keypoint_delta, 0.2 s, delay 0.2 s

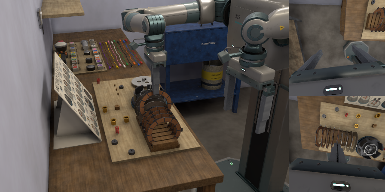R 34 547 1091, 2 100 -4, -26 5 96, 3. L 276 473 765, 0 100 0, -41 0 91, 128. Base. Camera 1552, -1 46 89, 100 2 0

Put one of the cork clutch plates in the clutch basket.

R460417573539480445539490434 L500499501499501500499501500 B500500500
